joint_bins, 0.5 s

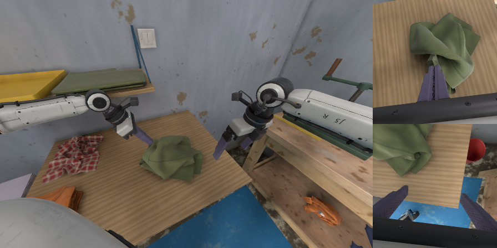R joints 93 14 -87 80 -87 82 -163, 511 22 1010, 7 19 -98, 77 -64 -7, 128. L joints 50 91 -54 116 96 -60 -17, 438 365 976, 35 -29 -89, -64 -77 0, 2. Torso joints 400. Base. Head 26 37. Camera 148 38 1383, 72 35 -61, 44 -90 0

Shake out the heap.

128 128 128 128 128 128 128 255 134 112 135 143 110 116 161 8 128 128 128 128 128 128
